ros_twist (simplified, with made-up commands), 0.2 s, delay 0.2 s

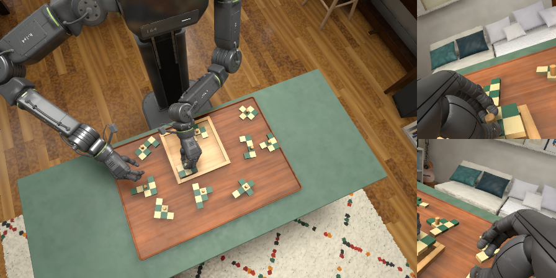R 476 -271 135, 12 48 -87, 98 8 19, 22, tips 12 22 104, 20 57 106, 5 57 105, -8 34 55, -18 33 50. L 505 -112 65, 28 -34 -90, -95 -26 -19, 8, tips 13 -28 104, 20 -48 105, 5 -48 105, -8 -34 54, -18 -33 48. Base. Camera 742 -147 1008, -30 15 -94, 39 92 3

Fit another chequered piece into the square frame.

right_twist: {linear: {x: 0.000, y: 0.000, z: 0.000}, angular: {x: 0.00, y: 0.00, z: 0.00}}
right_gripper: {position: 0.022}
right_thumb: {thumb_x: 0.000, thumb_y: 0.000, thumb_z: 0.000}
right_index: {index_x: 0.000, index_y: 0.000, index_z: 0.000}
right_middle: {middle_x: 0.000, middle_y: 0.000, middle_z: 0.000}
right_ring: {ring_x: 0.000, ring_y: 0.000, ring_z: 0.000}
right_little: {little_x: 0.000, little_y: 0.000, little_z: 0.000}
left_twist: {linear: {x: -0.009, y: 0.006, z: -0.028}, angular: {x: -0.06, y: -0.09, z: 0.06}}
left_gripper: {position: 0.005}
left_thumb: {thumb_x: 0.000, thumb_y: 0.000, thumb_z: 0.000}
left_index: {index_x: 0.000, index_y: 0.000, index_z: 0.000}
left_middle: {middle_x: 0.000, middle_y: 0.000, middle_z: 0.000}
left_ring: {ring_x: 0.000, ring_y: 0.000, ring_z: 0.000}
left_little: {little_x: 0.000, little_y: 0.000, little_z: 0.000}
cmd_vel: {linear: {x: 0.000, y: 0.000}, angular: {z: 0.00}}
